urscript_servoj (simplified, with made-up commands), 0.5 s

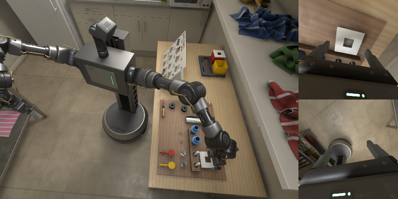R joints 137 33 -129 103 -72 35 152, 511 -302 153, 0 0 -100, 0 -100 0, 110. L joints -34 126 -26 61 -38 55 20, 364 799 68, 0 0 -100, 95 31 0, 110. Torso joints 611. Base. Camera 655 508 949, -52 -17 -84, -34 94 2
right: servoj([2.3929, 0.5734, -2.2519, 1.7952, -1.2557, 0.6110, 2.6550])
right: rq_move(0)
left: servoj([-0.5866, 2.2078, -0.4573, 1.0595, -0.6669, 0.9567, 0.3531])
left: rq_move(0)
set_torso([0.611])
set_base([0.000, 0.000, 0.0000])

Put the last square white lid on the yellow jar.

left: servoj([-0.6115, 2.1875, -0.4324, 1.0664, -0.6544, 0.9246, 0.3649])
set_base([0.000, 0.000, 0.0005])
